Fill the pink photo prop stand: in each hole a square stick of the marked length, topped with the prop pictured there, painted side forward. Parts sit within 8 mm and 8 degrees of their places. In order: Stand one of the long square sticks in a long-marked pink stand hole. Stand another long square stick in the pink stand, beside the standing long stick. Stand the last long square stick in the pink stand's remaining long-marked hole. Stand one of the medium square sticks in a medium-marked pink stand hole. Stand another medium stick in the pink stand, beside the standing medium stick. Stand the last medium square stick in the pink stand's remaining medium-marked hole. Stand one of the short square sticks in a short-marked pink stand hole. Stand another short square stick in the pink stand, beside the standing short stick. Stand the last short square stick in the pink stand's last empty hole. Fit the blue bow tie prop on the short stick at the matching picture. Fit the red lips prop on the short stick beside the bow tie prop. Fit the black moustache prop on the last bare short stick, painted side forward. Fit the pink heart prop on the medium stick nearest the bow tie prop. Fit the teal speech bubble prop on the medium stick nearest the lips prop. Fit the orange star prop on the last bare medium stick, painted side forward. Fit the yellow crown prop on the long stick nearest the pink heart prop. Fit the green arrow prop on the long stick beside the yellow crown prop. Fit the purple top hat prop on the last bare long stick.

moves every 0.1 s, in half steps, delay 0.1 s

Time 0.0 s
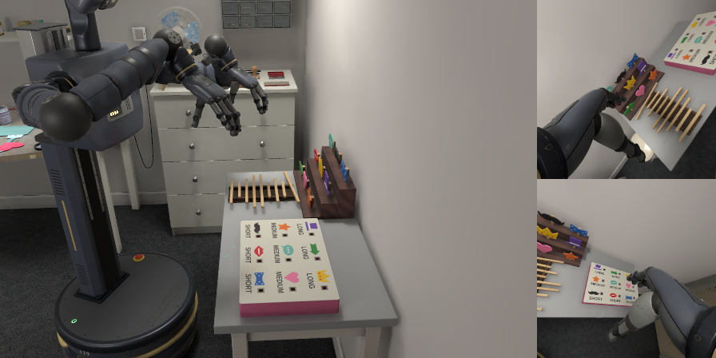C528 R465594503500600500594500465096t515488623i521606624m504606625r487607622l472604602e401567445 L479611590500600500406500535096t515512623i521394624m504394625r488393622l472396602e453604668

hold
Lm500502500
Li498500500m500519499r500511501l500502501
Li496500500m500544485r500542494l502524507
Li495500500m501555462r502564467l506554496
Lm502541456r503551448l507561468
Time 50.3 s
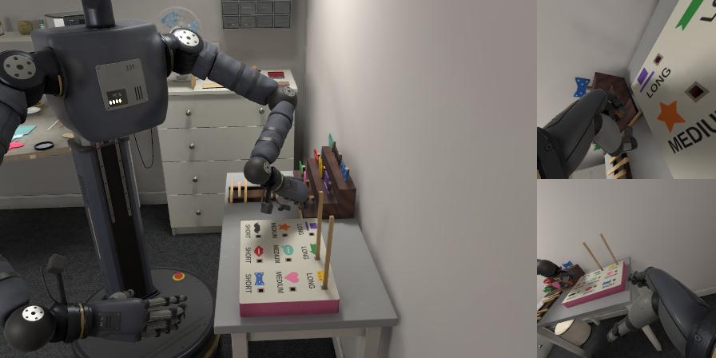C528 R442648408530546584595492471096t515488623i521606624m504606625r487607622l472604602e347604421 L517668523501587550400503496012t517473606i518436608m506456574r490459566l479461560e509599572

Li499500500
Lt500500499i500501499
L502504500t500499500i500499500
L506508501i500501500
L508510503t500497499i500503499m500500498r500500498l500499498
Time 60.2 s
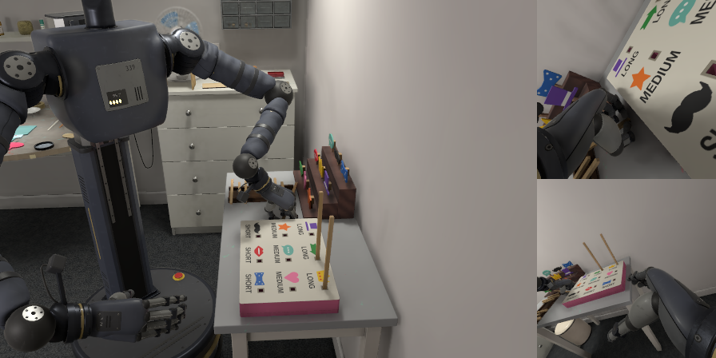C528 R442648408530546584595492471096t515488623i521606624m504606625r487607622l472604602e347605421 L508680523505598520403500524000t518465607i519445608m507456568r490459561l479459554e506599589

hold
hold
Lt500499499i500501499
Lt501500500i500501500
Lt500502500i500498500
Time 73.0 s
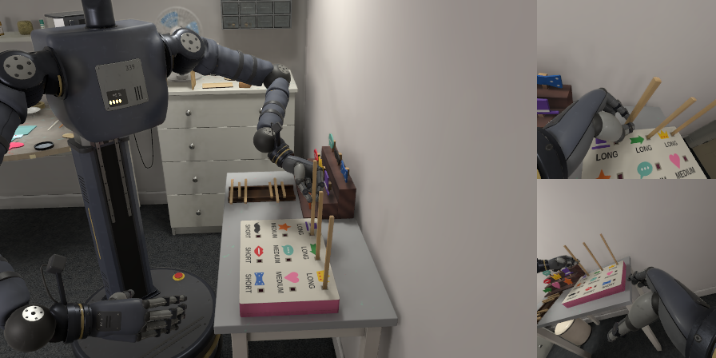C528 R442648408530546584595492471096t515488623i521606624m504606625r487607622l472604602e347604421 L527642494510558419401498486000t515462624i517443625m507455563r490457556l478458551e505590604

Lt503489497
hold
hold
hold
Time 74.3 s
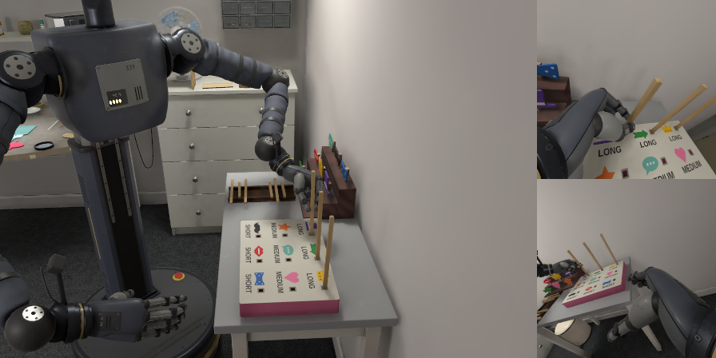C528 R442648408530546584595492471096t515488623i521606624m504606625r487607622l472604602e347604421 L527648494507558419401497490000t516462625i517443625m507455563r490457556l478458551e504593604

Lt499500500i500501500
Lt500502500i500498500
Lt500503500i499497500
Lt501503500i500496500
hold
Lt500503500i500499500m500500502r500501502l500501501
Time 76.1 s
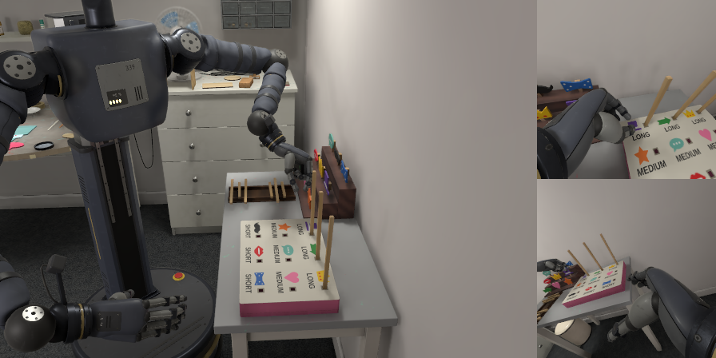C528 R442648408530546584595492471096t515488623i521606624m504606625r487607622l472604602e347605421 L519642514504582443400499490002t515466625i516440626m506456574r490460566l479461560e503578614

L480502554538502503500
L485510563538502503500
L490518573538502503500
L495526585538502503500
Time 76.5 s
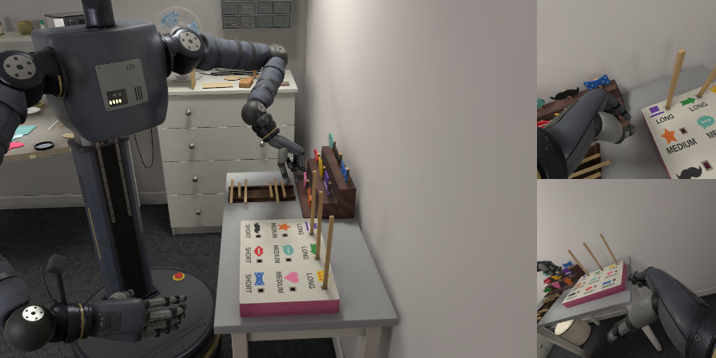C528 R442648408530546584595492471096t515488623i521606624m504606625r487607622l472604602e347605421 L515644526502594466400499491002t515466625i516440626m506456574r490460566l479461560e503575616

L502534592538502501500
L498536591538502501500
L489534583538502503500
L474532570538502503500
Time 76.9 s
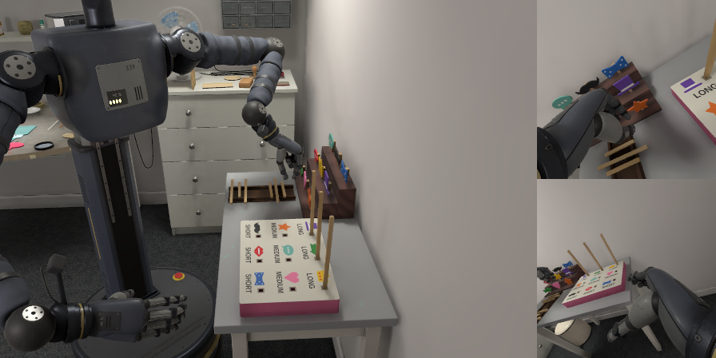C528 R442648408530546584595492471096t515488623i521606624m504606625r487607622l472604602e347605421 L514651546501600494400500493002t515466625i516440626m506456574r490460566l479461560e501571620

L459530556538502503500
L441528541538500503500
L426524526540500503500e516570452
L431516512532502501500
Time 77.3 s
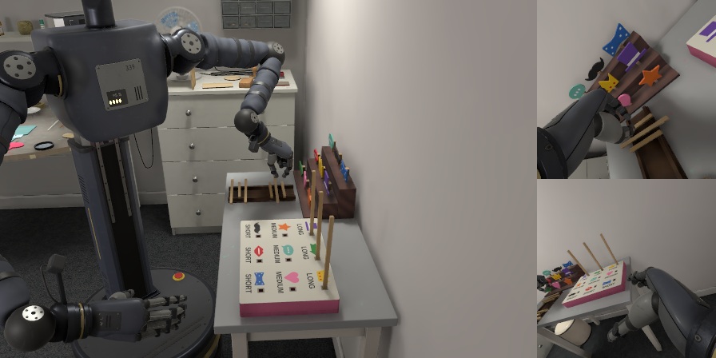C528 R442648408530546584595492471096t515488623i521606624m504606625r487607622l472604602e347604421 L505657560499597523400500494002t515466625i516440626m506456574r490460566l479461560e501576618

L456508502518502500500
L472506500510500501500
L478504502508500501500
L480504502508500501500
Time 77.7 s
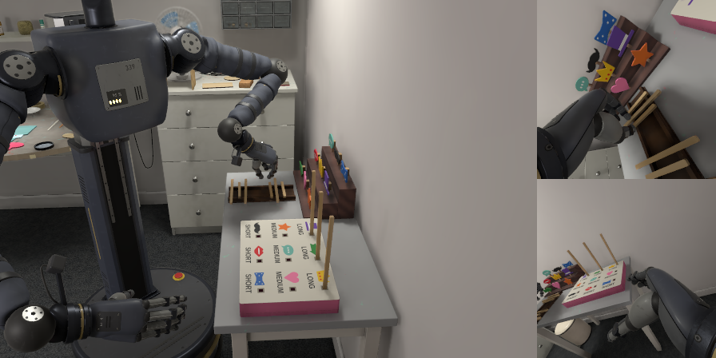C528 R442648408530546584595492471096t515488623i521606624m504606625r487607622l472604602e347604421 L494660563498592540400500495002t515466625i516440626m506456574r490460566l479461560e503588610

L475506494506500501500e513514467
L473508492506500503500e535492441
L482504500508500501500e546470426
L484502505510500499500e536476431
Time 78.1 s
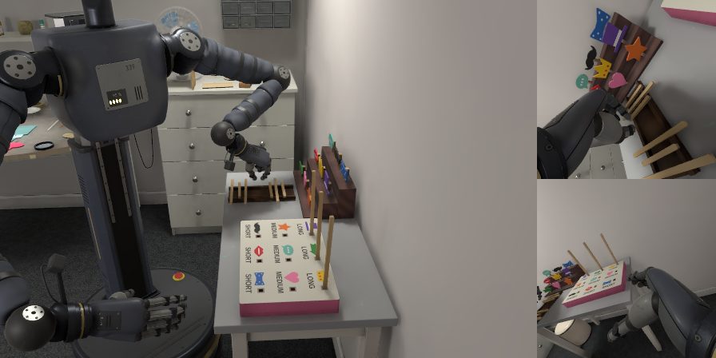C528 R442648409530546584595492471096t515488623i521606624m504606625r487607622l472604602e347605421 L488661562497589545400499495002t515466625i516440626m506456574r490460566l479461560e509587599

L482502505510500499500e525488438
L470510503512500501500e523498418
L454520502518500502500e518510386
L460526501516500501500e508518399
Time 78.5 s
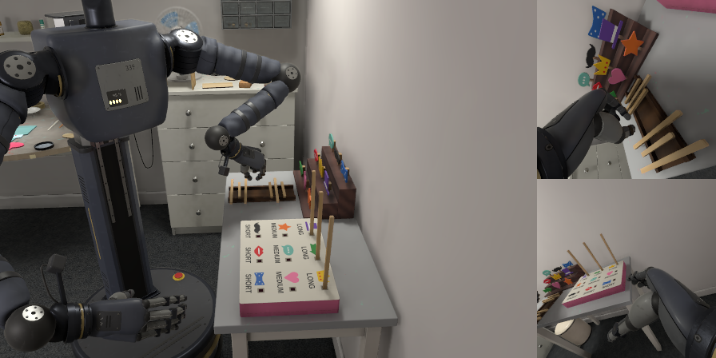C528 R442648409530546584595492471096t515488623i521606624m504606625r487607622l472604602e347605421 L484662564498586551400500495002t515466625i516440626m506456574r490460566l479461560e513586587

L480526500508500499500
L492520501
L496510502500500502500
L500502500
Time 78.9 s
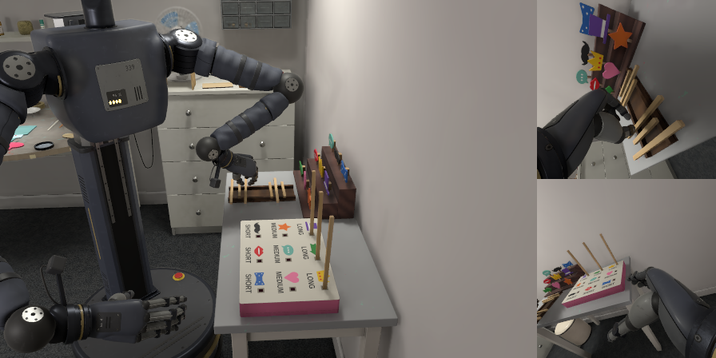C528 R442648408530546584595492471096t515488623i521606624m504606625r487607622l472604602e347604421 L479667564498582557400501495002t515466625i516440626m506456574r490460566l479461560e513589573

hold
hold
hold
L500502502
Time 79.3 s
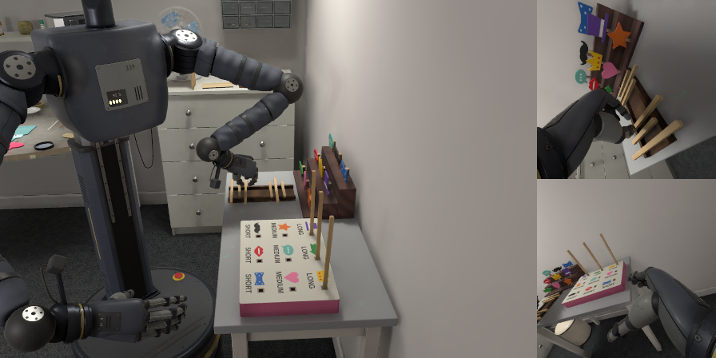C528 R442648408530546584595492471096t515488623i521606624m504606625r487607622l472604602e347604421 L479667564497582557400500495002t515466625i516440626m506456574r490460566l479461560e513589573

L500508502
L500514500502502500500
L500518500
L502522500
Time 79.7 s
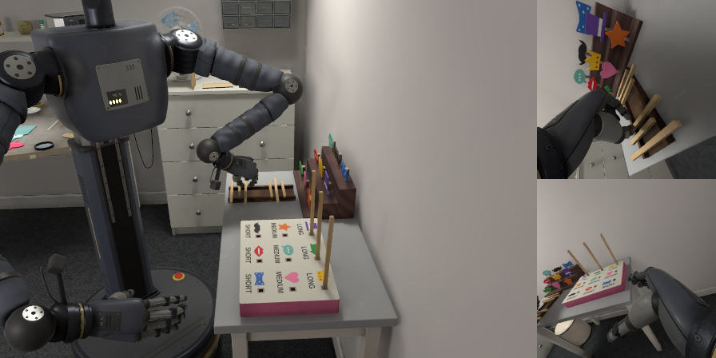C528 R442648408530546584595492471096t515488623i521606624m504606625r487607622l472604602e347604421 L479669564498582557400500496002t515466625i516440626m506456574r490460566l479461560e513590573

L500520500
L500514500
L500508500
hold
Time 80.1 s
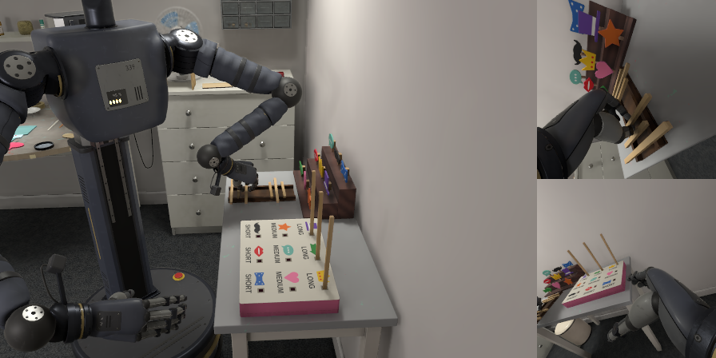C528 R442648408530546584595492471096t515488623i521606624m504606625r487607622l472604602e347604421 L479673564498582558400500496002t515466625i516440626m506456574r490460566l479461560e512593572

hold
Lt500495500i500504500
Lt500494500i500505500
Lt501494500i501505500
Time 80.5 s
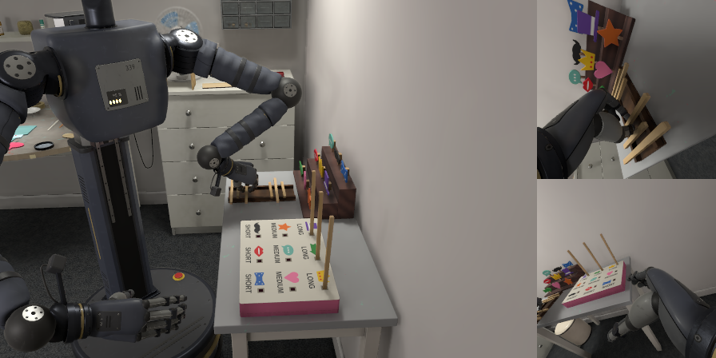C528 R442648408530546584595492471096t515488623i521606624m504606625r487607622l472604602e347604421 L479673564498582558400500496000t515463625i516442626m506456574r490460566l479461560e512593572

Lt501496499i501503499
Lt501492497i501508497m500500498r500500499l500500499
Lt501488495i502512495m500500497r500500497l501500497
Lt501488495m500500497
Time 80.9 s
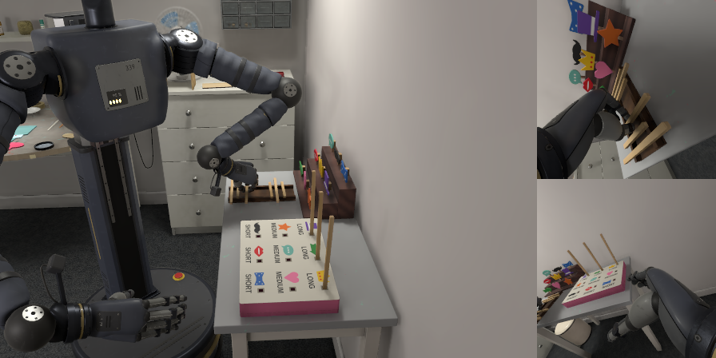C528 R442648408530546584595492471096t515488623i521606624m504606625r487607622l472604602e347604421 L479673564498582558400500496000t515462625i516443626m506456573r490460565l479461559e512593572

Lm500500497r500500497l501499497
Lm500500497r500500497l501500497
Lm500500497l500500498
Lm500500497r500500497l500500498
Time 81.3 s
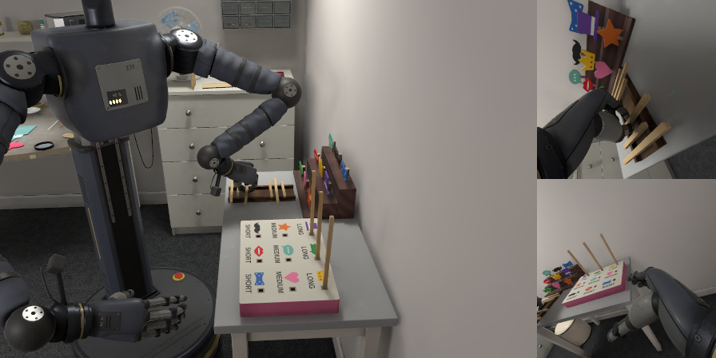C528 R442648408530546584595492471096t515488623i521606624m504606625r487607622l472604602e347604421 L479673564498582558400500496000t514462624i516444625m506456569r490460561l479460555e512593572

L500498500
L500488500t502488496m500500497r500499497l500499498
L502474496498500500500
L504462482492500499500m500500497l500499498e510474499
L509454463486500499500m500500497r499499498
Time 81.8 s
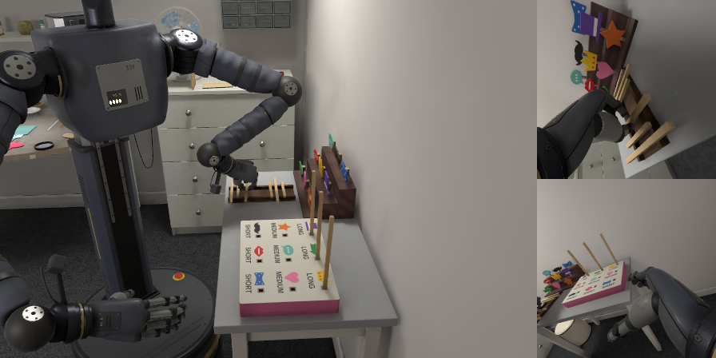C528 R442648408530546584595492471096t515488623i521606624m504606625r487607622l472604602e347604421 L479670564498582557400500496000t515462624i516444625m506456566r490459558l479460553e513591573

L517458436478500498500
L523466416470498499500
L526470405464498499500m500499499r500498499l500499499
L528470403462500497500e509468489
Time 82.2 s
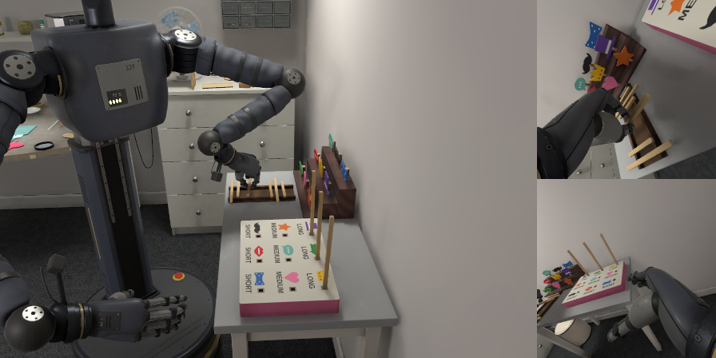C528 R442648408530546584595492471096t515488623i521606624m504606625r487607622l472604602e347604421 L482662550498590543400500496000t515462624i516444625m506456563r490458556l478459551e515584572

L526470403462500497500e509470487
L526468403464498497500e507476489
L526466403464498497500e505480490
L526466405462500497500e503482492
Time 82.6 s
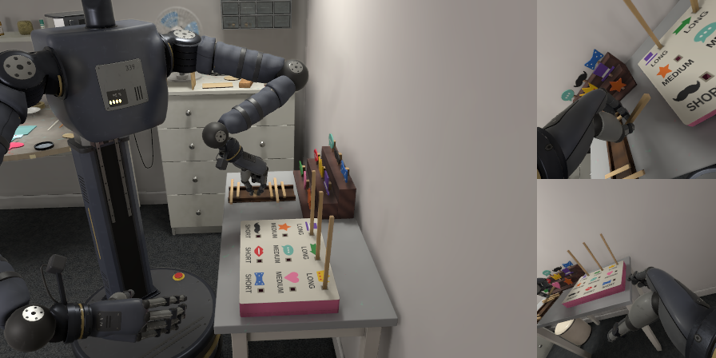C528 R442648408530546584595492471096t515488623i521606624m504606625r487607622l472604602e347605421 L489655527500599516400501495000t515462624i516444625m506455562r490457556l478458551e517578569

L526464405462500497500e503484492
L524462406464498499500e503486490
L524460406464498499500e501488484
L526464407464500497500e501492486
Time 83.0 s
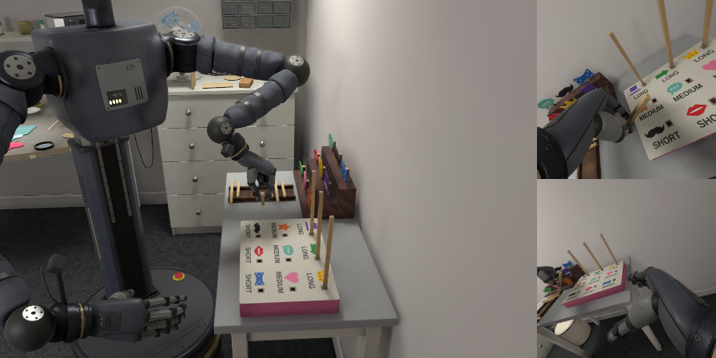C528 R442648408530546584595492471096t515488623i521606624m504606625r487607622l472604602e347604421 L494647505501599488400501494000t515462624i516444625m506455562r490457556l478458551e517575567

L526468405464500497500e501498484
L526472403462500497500e498502478
L526482403462498497500e496512474
L526490401462498497500e493518470
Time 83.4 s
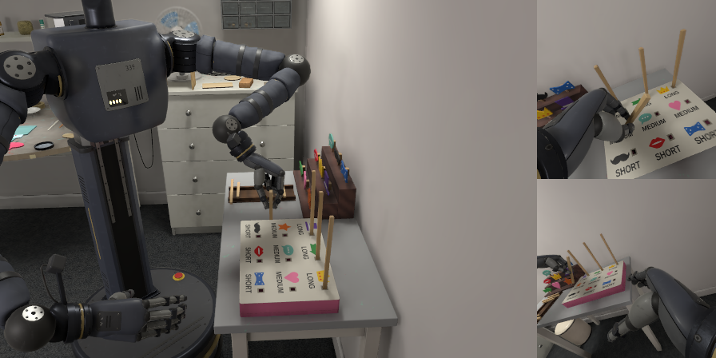C528 R442648408530546584595492471096t515488623i521606624m504606625r487607622l472604602e347605421 L500640483503592461400501493000t515462624i516444625m506455562r490457556l478458551e517574562

L528500401460500497500
L528510401462500497500t503489496e484554475
L526516401462498497500e472584476
L524520406462498499500e464594481
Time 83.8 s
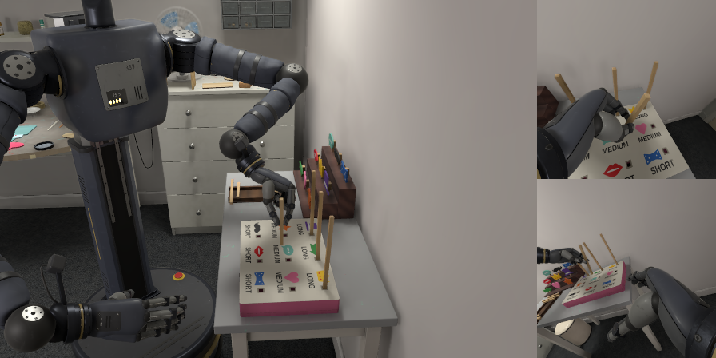C528 R442648408530546584595492471096t515488623i521606624m504606625r487607622l472604602e347605421 L507639457505575434400500492000t515462624i516444625m506455562r490457556l478458551e513586554

L521524420468500499500e460586483
L517526440476500498500e461574485
L509528467486498499500e467556493
L503528490494498499500e478536500
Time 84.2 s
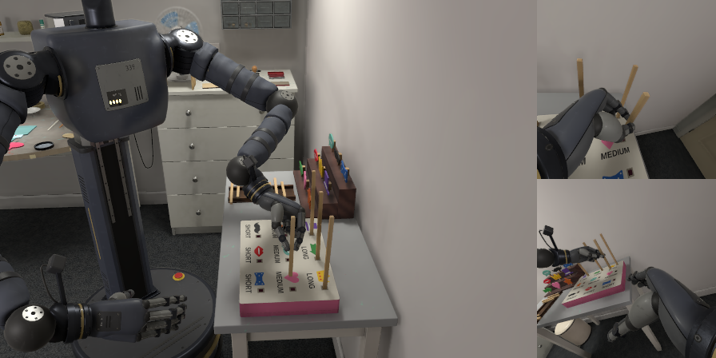C528 R442648408530546584595492471096t515488623i521606624m504606625r487607622l472604602e347604421 L511643440506559420400499492000t516462624i516444625m506455562r490457556l478458551e506601551

L500518500
hold
L498502500
hold
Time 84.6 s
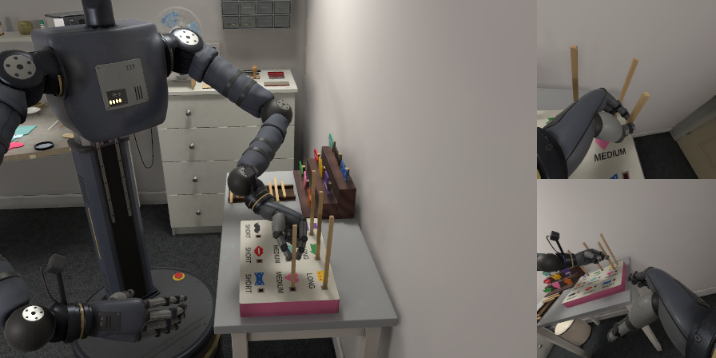C528 R442648408530546584595492471096t515488623i521606624m504606625r487607622l472604602e347604421 L512646440507558419400499491000t516462624i516444625m506455562r490457556l478458551e504603551

hold
hold
L500506500500498498500
L498512498502496498500e488518495
L498518498e484524497
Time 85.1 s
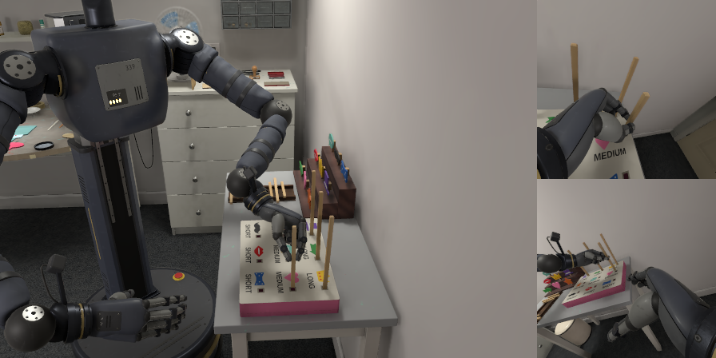C528 R442648408530546584595492471096t515488623i521606624m504606625r487607622l472604602e347604421 L511647439508558419400500490000t516462624i516444625m506455562r490457556l478458551e504604551

L500520500e486522501
L500514500e492512503
hold
hold
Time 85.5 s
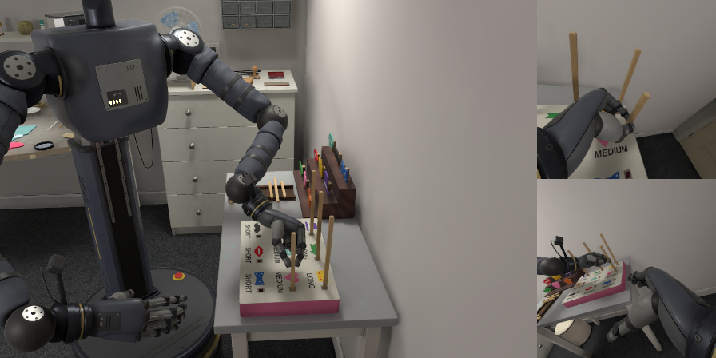C528 R442648408530546584595492471096t515488623i521606624m504606625r487607622l472604602e347605421 L511651439509559419401500489000t516462624i516444625m506455562r490457556l478458551e501608551

hold
hold
L500510500
L500522500500500502500e486518503
L500526500e482524504
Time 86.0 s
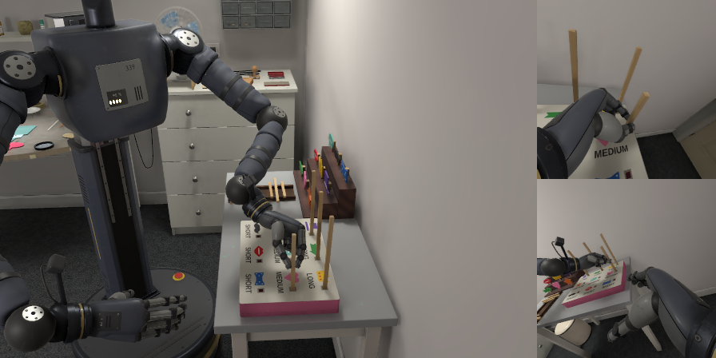C528 R442648408530546584595492471096t515488623i521606624m504606625r487607622l472604602e347605421 L511652439509559420401500489000t516462624i516444625m506455562r490457556l478458551e501608551

L500524502500498502500e484520503
L500514502e490512501
hold
hold
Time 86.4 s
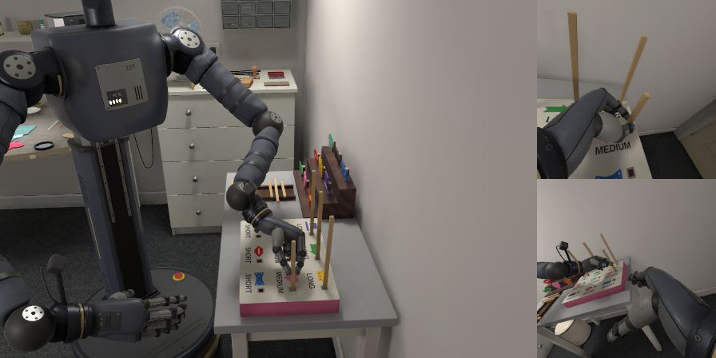C528 R442648408530546584595492471096t515488623i521606624m504606625r487607622l472604602e347604421 L511656439509559420401499489000t516462624i516444625m506455562r490457556l478458551e497613551

Lt501491498i501508497
Lt500497499i500503499
Lt500501500i500499500
Lt500502500i500498500
Lt500503500i500497500
Li500497500
Lt500502500m500500501
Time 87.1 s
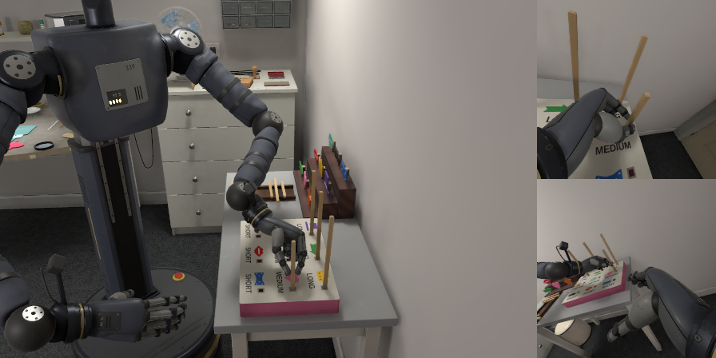C528 R442648408530546584595492471096t515488623i521606624m504606625r487607622l472604602e347604421 L511656439509559420401499488002t515465624i516441625m506455562r490457556l478458551e497613551

Lt500502500i499499500m500500502r500501502l500501501
L498498500i499499500m500501507r500502506l501502505
L497492508m500501504r500502504l500502504
L498486520m500501507r500502507l501502506e502506526
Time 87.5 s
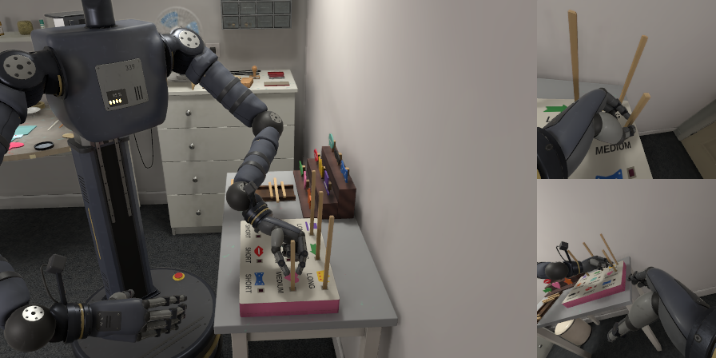C528 R442648408530546584595492471096t515488623i521606624m504606625r487607622l472604602e347604421 L511656439509559420401499489005t515467624i516439625m506456567r490459559l478460554e498613552

L495478541504502500500m500499504r500501505e504510542
L489474559510502501500t500499500i500501500m500500506r500500505l501500504e512498551
L478476574520500502500t500495499i501505499m500500503r500500501l500500501e518486551
L467486585530500501500t500499500i500501500m500501502r500500501l500500501e520480546
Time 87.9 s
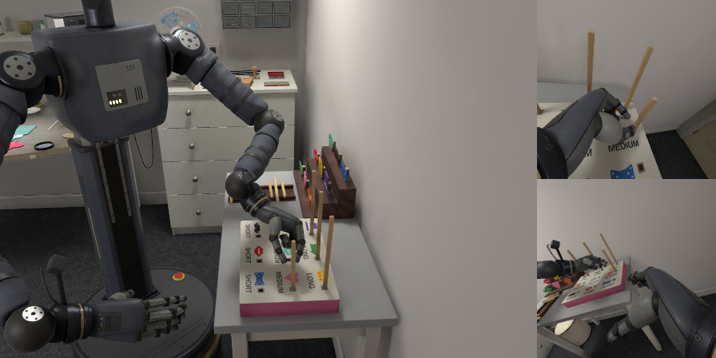C528 R442648408530546584595492471096t515488623i521606624m504606625r487607622l472604602e347604421 L509651450508563423401499489004t515467624i516439625m506456573r490460565l479461559e500612562

L462492592536502503500t500496499i500504499e520478543
L464494593538502503500t500501500i500499500e517480539
L464496595538502503500e515482533
L462500596538502503500i500498501e510484529
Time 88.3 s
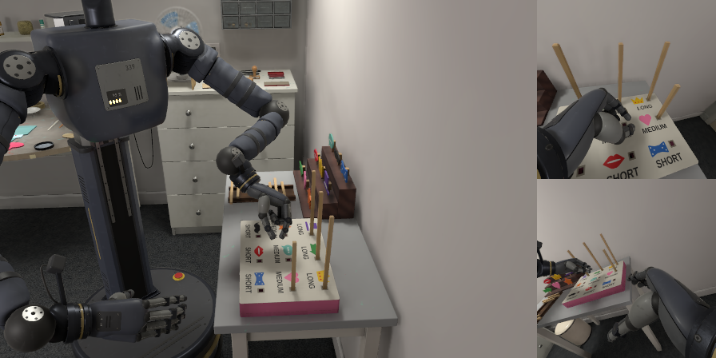C528 R442648408530546584595492471096t515488623i521606624m504606625r487607622l472604602e347604421 L502650468506579439401500490000t515464624i516442625m506457574r490460566l478461559e503609569

L462506596538502503500e508486525
L462510596540502503500e504490522
L462512594540500503500e502496520
L462516594539500505500e498498518
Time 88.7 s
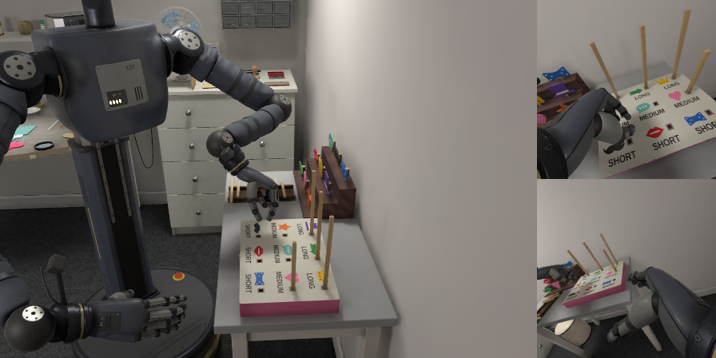C528 R442648408530546584595492471096t515488623i521606624m504606625r487607622l472604602e347604421 L493652493504595468400501491002t515466624i516440626m506457574r490460566l478461559e505606577

L462520596539502505500e496502520
L464520593538502503500e499500514
L465518583536502503500e523468486
L468516573532500503500e542434456
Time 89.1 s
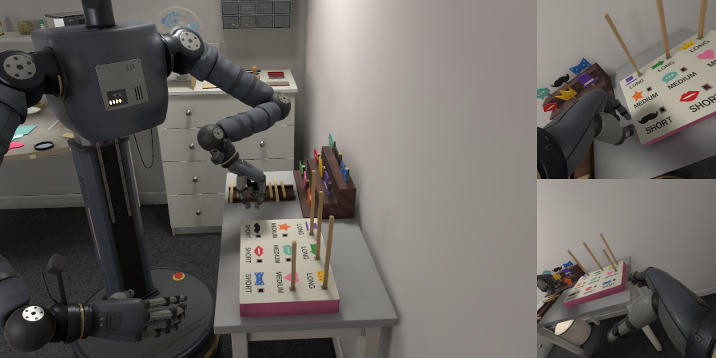C528 R442648409529546584595492471096t515488623i521606624m504606625r487607622l472604602e347605421 L484656514501600495400500493002t515466624i516440626m506457574r490460566l478461559e506603579

L472514573532500501500e543426440
L469514583534500503500e533432435
L466514593538500503500e521450438
L464514597540500503500e509470441
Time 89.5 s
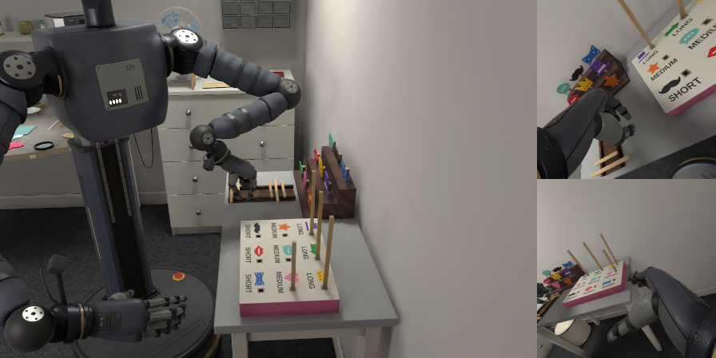C528 R442648408530546584595492471096t515488623i521606624m504606625r487607622l472604602e347604421 L477659532499598519400500493002t515466624i516440626m506457574r490460566l478461559e513590566

L464512595540502503500e501486446
L466512593538502503500e494500452
L467514585536500503500e489514465
L474520568530500501500e486526479
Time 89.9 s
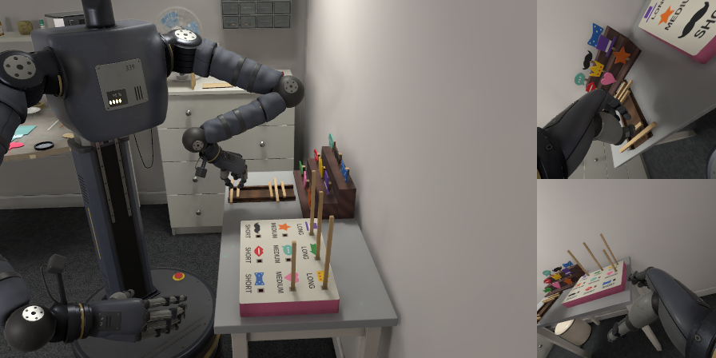C528 R442648408529546584595492471096t515488623i521606624m504606625r487607622l472604602e347605421 L470661552498590543400500495002t515466624i516440626m506457574r490460566l478461559e513588558

L482524550520500500500e487528491
L490526527512500501500
L497524508
hold
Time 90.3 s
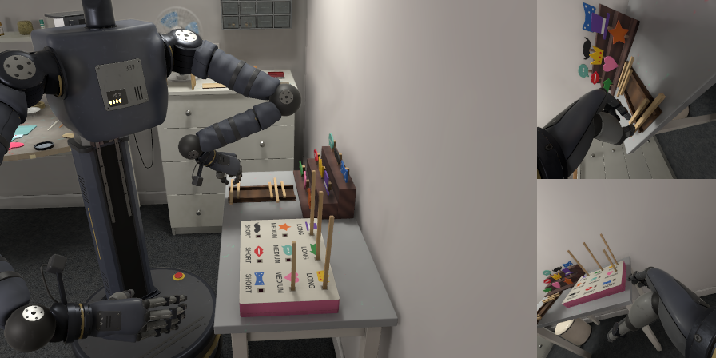C528 R442648409529546584595492471096t515488623i521606624m504606625r487607622l472604602e347605421 L466666563497582557400500495002t515466624i516440626m506457574r490460566l478461559e510594556

L500502500
hold
hold
hold
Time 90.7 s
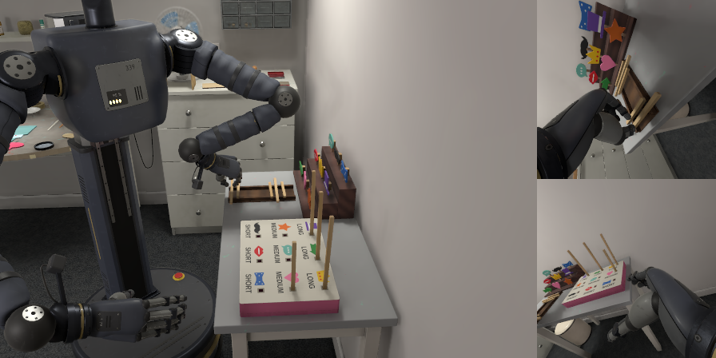C528 R442648408530546584595492471096t515488623i521606624m504606625r487607622l472604602e347604421 L466667563497582557400500495002t515466624i516440626m506457574r490460566l478461559e510595556

hold
hold
hold
hold
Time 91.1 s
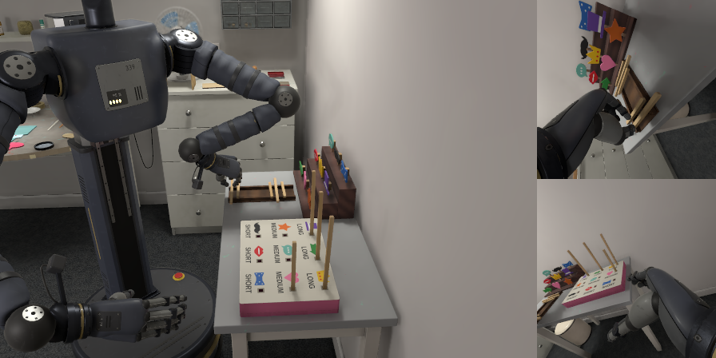C528 R442648408530546584595492471096t515488623i521606624m504606625r487607622l472604602e347604421 L466667563497582557400500495002t515466624i516440626m506457574r490460566l478461559e510595556

hold
hold
L500508500
L500514500
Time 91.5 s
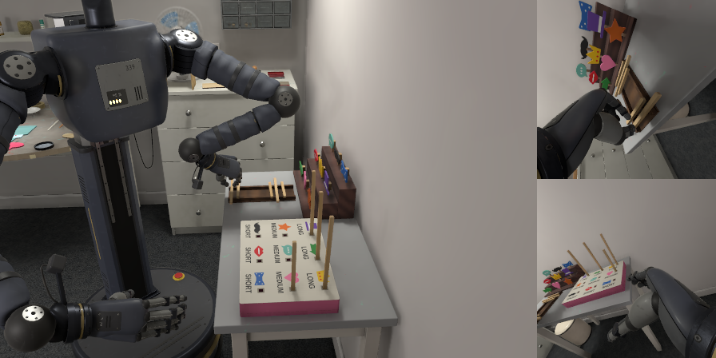C528 R442648408530546584595492471096t515488623i521606624m504606625r487607622l472604602e347604421 L466667563497582557400500495002t515466624i516440626m506457574r490460566l478461559e510595556

L500520502
L502522502
L502520500
L500514500
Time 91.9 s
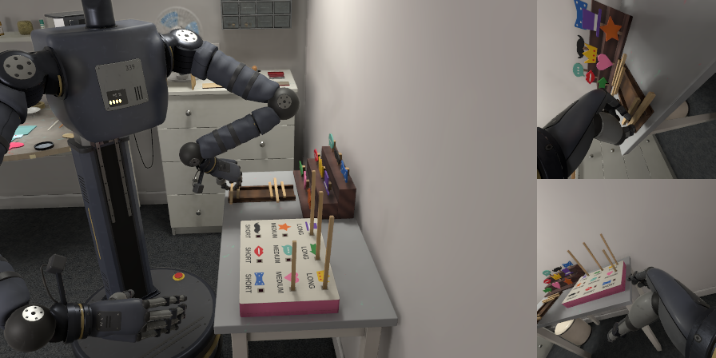C528 R442648408530546584595492471096t515488623i521606624m504606625r487607622l472604602e347604421 L466672564497582557400500495002t515466624i516440626m506457574r490460566l478461559e509597556

L498508500
hold
hold
Lt500497501i500505500
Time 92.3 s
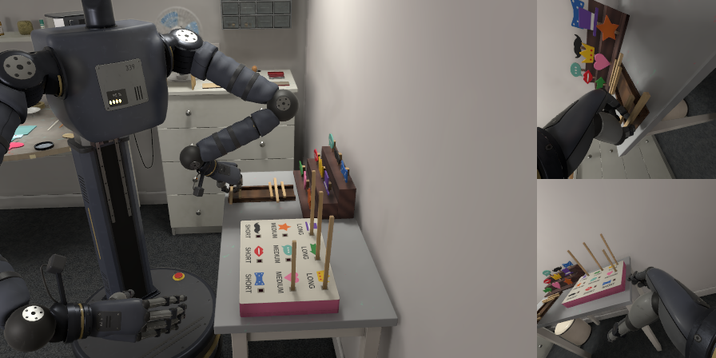C528 R442648408530546584595492471096t515488623i521606624m504606625r487607622l472604602e347604421 L466673563497582557400500495002t515466624i516440626m506457574r490460566l478461559e509597556

Lt500496501
Lt500496500i501506500
Li501504499
Lt500493497i501508497m500500499r500500499
